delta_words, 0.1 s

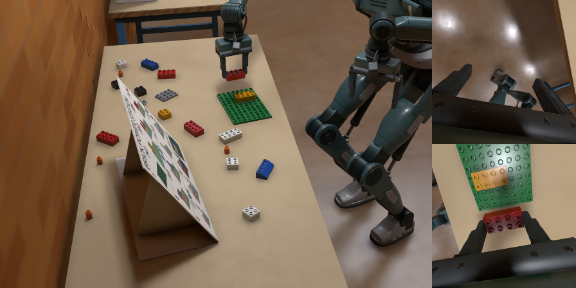R 22 901 1691, 0 100 1, -95 0 -31, 62. L 391 808 1336, 0 100 0, -82 1 57, 110. Base. Camera 977, -3 58 82, 100 4 0

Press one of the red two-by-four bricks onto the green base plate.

R right 16 down 15 near 21 cw 1 close 8 L right 0
